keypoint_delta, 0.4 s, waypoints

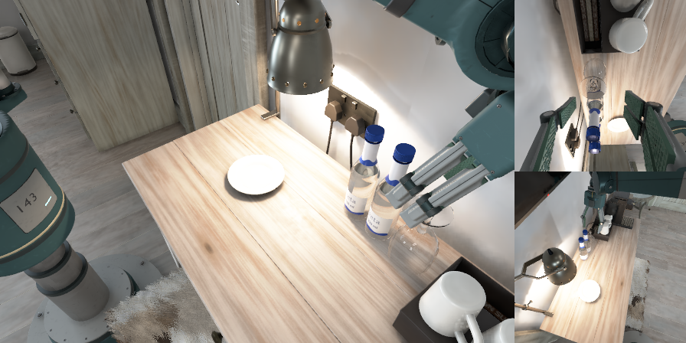R 248 390 342, -18 94 29, -86 -1 -50, 105. Camera 1383, -4 70 72, 100 6 0

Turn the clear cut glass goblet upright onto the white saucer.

R516504512497498504502501496
